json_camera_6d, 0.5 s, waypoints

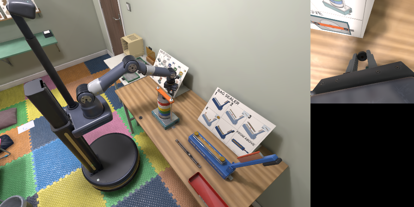R 137 -80 1417, 7 69 72, 87 31 -38, 28. Base. Camera 1051, -6 -69 -72
{"arm": {"position": [0.137, -0.080, 1.417], "rotation": [0.486, -0.654, 0.580, 0.871, 0.309, -0.382], "gripper": 0.028}, "base": [0.000, 0.000, 0.000]}

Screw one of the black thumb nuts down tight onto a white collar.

{"arm": {"position": [0.070, -0.157, 1.240], "rotation": [0.100, -0.721, 0.686, 0.993, 0.027, -0.117], "gripper": 0.017}, "base": [0.000, 0.000, 0.000]}
